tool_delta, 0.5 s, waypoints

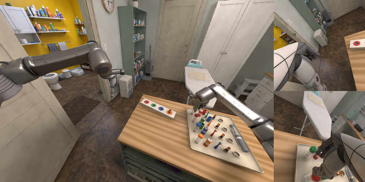R 483 541 523, 0 100 1, 78 -1 63, 35, tips 14 25 134, 26 76 135, 7 77 135, -11 43 71. L -143 325 484, 0 100 0, 8 0 -100, 104, tips 9 10 133, 25 -112 135, 6 -113 135, -11 -113 131. Base. Camera 662, 0 57 82, 100 0 0

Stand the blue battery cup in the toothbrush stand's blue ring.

R413567500500499532501t500500500i500500500m500501500r500500499 L500500500500500500500 B500500500
